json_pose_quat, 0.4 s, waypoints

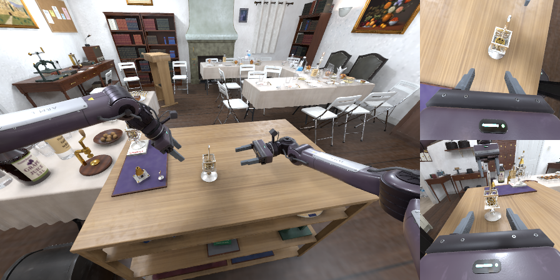R 601 -120 122, -15 97 -18, 99 15 -1, 74. L 571 142 165, 17 -47 -87, -94 -34 0, 69. Base. Camera 144 2 556, 80 2 -61, 3 -100 0
{"right": {"position": [0.601, -0.120, 0.122], "rotation": [0.488, -0.501, -0.581, -0.416], "gripper": 0.074}, "left": {"position": [0.571, 0.142, 0.165], "rotation": [0.148, 0.791, -0.554, 0.213], "gripper": 0.069}, "base": [0.000, 0.000, 0.000]}

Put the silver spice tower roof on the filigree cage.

{"right": {"position": [0.601, -0.119, 0.122], "rotation": [0.488, -0.502, -0.581, -0.415]}, "left": {"position": [0.560, 0.298, 0.134], "rotation": [0.100, 0.892, -0.371, 0.237], "gripper": 0.074}}
